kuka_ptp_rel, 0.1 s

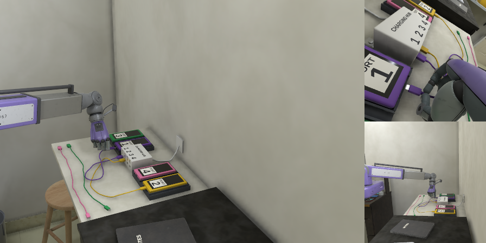R joints -33 79 193 -27 -96 137, 632 267 18, 15 8 -99, -16 -98 -11, 0, tips 18 40 103, 20 54 103, 7 33 74, -8 30 67, -17 30 60. Torso joints 704. Base. Camera 263 -1152 781, 42 82 -39, 89 -45 3

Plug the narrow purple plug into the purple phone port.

PTP_REL {A1 -0.01, A2 0.01, A3 1.5, A4 0.00, A5 -0.01, A6 0.00}
GRIP(0.5)
